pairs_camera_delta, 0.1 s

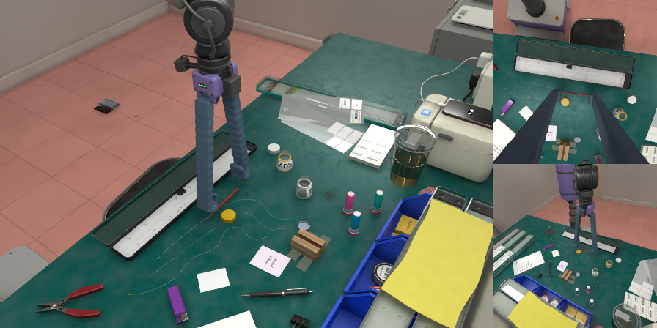R -51 51 1030, 3 76 65, 57 -54 62, 101. Camera 767, -3 -76 -65

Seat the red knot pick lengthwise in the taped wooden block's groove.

position x=+0 y=+7 z=+8 rotation rx=+1.1 ry=+0.7 rz=+0.7
